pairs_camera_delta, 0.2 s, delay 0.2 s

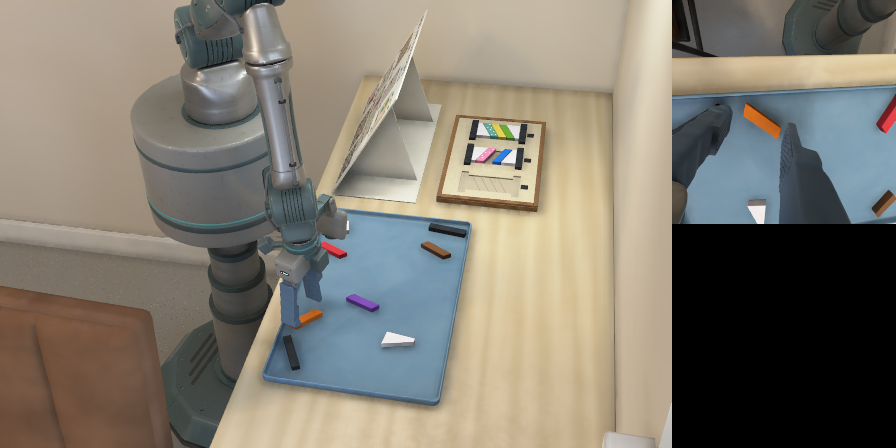R -46 137 1691, 11 71 70, 52 -64 56, 62. Base. Camera 1992, -5 -78 -63

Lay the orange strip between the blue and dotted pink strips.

position x=+2 y=+17 z=+16 | base forward=+0 left=+0 turn_left=+0.0
